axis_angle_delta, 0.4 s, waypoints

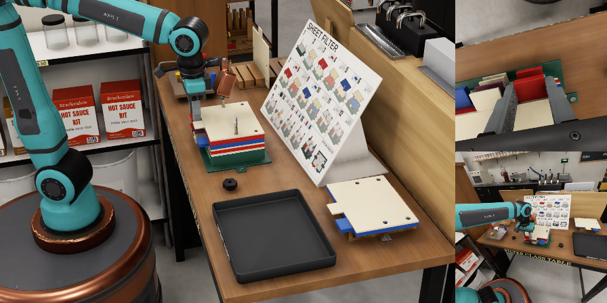R 407 -259 85, 0 0 -100, 18 98 0, 35. Camera -73 -1692 897, 31 79 -52, 92 -39 -4

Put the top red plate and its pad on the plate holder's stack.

position: 0.0 0.0 8.4; rotation: -0.57 -0.82 0.00 0.2; gripper: 0.1
